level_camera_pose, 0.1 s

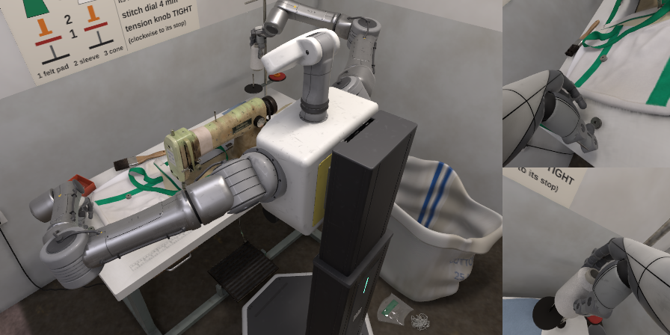R -2 709 1583, -15 97 18, -29 -21 93, 50, tips 13 18 134, 26 83 135, 7 84 135, -11 46 61. L -597 979 848, 0 100 0, 0 0 -100, 17, tips 16 -27 122, 18 -74 123, 7 -47 80, -11 -43 71. Base. Camera 1776, -2 66 75, 100 4 0
R500677646485597518471479593050t500500500i500500500m500500500r500500500 L351745462500600500500500400017t500500500i500500500m500500500r500500500 B500500500

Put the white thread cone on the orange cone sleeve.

R512670642488596526475472593035t501514498i499493499m500492498r500499500 L351744462500600500500500400017m500500499
